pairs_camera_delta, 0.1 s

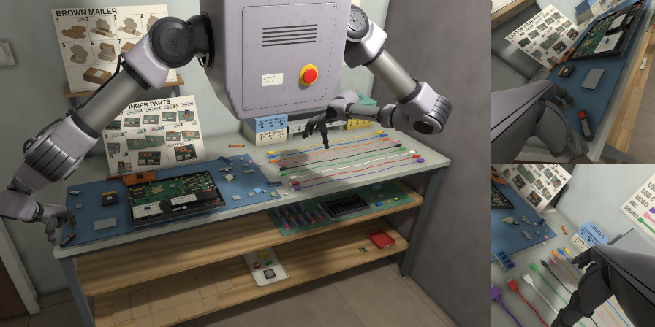R 286 -93 1401, 0 86 52, -58 -42 69, 96, tips 15 -12 123, 26 105 124, 5 106 125, -16 106 122, -40 102 103. L -594 228 1122, 1 85 53, -20 52 -83, 42, tips 15 -7 124, 24 -85 125, 5 -43 74, -11 -40 66, -27 -37 60. Base. Camera 814, 0 -86 -52

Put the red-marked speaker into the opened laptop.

R: position x=+0 y=+0 z=+0 thumb thumb_x=+0 thumb_y=+0 thumb_z=+0 index index_x=+0 index_y=+0 index_z=+0 middle middle_x=+0 middle_y=+0 middle_z=+0 ring ring_x=+0 ring_y=+0 ring_z=+0 | L: position x=+4 y=+10 z=+5 rotation rx=+0.0 ry=+0.0 rz=+0.1 grip=+1 thumb thumb_x=+0 thumb_y=+0 thumb_z=+0 index index_x=+0 index_y=+0 index_z=+0 middle middle_x=+0 middle_y=+0 middle_z=+0 ring ring_x=+0 ring_y=+0 ring_z=-1 little little_x=+0 little_y=+0 little_z=+0
